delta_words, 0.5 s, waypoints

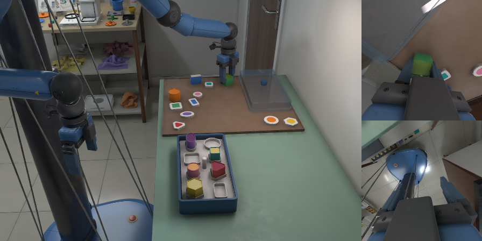R -290 627 751, 0 100 0, -23 0 -97, 94. L 193 754 1456, 0 100 0, -80 0 -60, 45. Base. Camera 793, -2 56 83, 100 3 0

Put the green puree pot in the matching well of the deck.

R right 0 L up 17 close 12 B500500500
